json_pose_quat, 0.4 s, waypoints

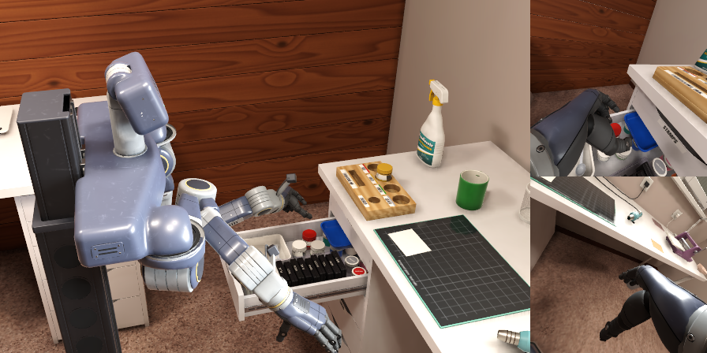R 347 -247 277, 3 1 -100, 92 -39 2, 96, tips 15 -12 123, 21 106 124, 4 106 125, -13 107 122, -28 104 102. L 530 327 198, 74 -5 -67, -9 -100 -3, 36, tips 15 -12 124, 15 -82 125, 6 -43 74, -10 -41 66, -22 -40 59. Base. Camera 36 -1090 1254, 21 82 -53, 97 -25 0
{"right": {"position": [0.347, -0.247, 0.277], "rotation": [0.003, 0.834, 0.552, 0.014], "gripper": 0.096, "thumb": [0.015, -0.012, 0.123], "index": [0.021, 0.106, 0.124], "middle": [0.004, 0.106, 0.125], "ring": [-0.013, 0.107, 0.122], "little": [-0.028, 0.104, 0.102]}, "left": {"position": [0.530, 0.327, 0.198], "rotation": [0.005, 0.914, -0.045, 0.404], "gripper": 0.036, "thumb": [0.015, -0.012, 0.124], "index": [0.015, -0.082, 0.125], "middle": [0.006, -0.043, 0.074], "ring": [-0.010, -0.041, 0.066], "little": [-0.022, -0.040, 0.059]}, "base": [0.000, 0.000, 0.000]}

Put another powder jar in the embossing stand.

{"right": {"rotation": [0.002, 0.834, 0.552, 0.014]}, "left": {"position": [0.510, 0.330, 0.086], "rotation": [-0.019, 0.886, 0.037, 0.461], "gripper": 0.037, "index": [0.015, -0.081, 0.125], "middle": [0.006, -0.044, 0.074]}}
